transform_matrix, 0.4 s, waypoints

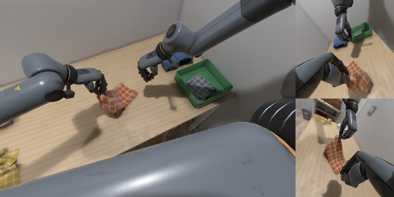R 451 -112 174, -10 -2 -100, 42 91 -6, 0, tips 16 41 122, 24 52 125, 6 51 125, -13 52 121. L 436 98 179, -11 -1 -99, -56 83 5, 0, tips 17 -40 124, 24 -55 124, 6 -53 126, -13 -48 121. Base. Camera 111 -17 663, 44 -12 -89, -26 -96 0
right matrix: -0.904 0.418 -0.096 0.451 0.421 0.907 -0.021 -0.112 0.078 -0.060 -0.995 0.174; gripper: 0.000; thumb: 0.016 0.041 0.122; index: 0.024 0.052 0.125; middle: 0.006 0.051 0.125; ring: -0.013 0.052 0.121
left matrix: -0.819 -0.563 -0.111 0.436 -0.565 0.825 -0.015 0.098 0.100 0.051 -0.994 0.179; gripper: 0.000; thumb: 0.017 -0.040 0.124; index: 0.024 -0.055 0.124; middle: 0.006 -0.053 0.126; ring: -0.013 -0.048 0.121
base: 0.000 0.000 0.000

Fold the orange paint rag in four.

right matrix: -0.958 0.282 -0.059 0.484 0.284 0.958 -0.034 -0.093 0.047 -0.049 -0.998 0.169; gripper: 0.037; thumb: 0.016 0.018 0.123; index: 0.026 0.074 0.125; middle: 0.006 0.069 0.125; ring: -0.015 0.075 0.121
left matrix: -0.788 -0.611 -0.080 0.450 -0.613 0.790 0.005 0.116 0.060 0.053 -0.997 0.168; thumb: 0.020 -0.067 0.111; index: 0.024 -0.042 0.119; middle: 0.006 -0.042 0.120
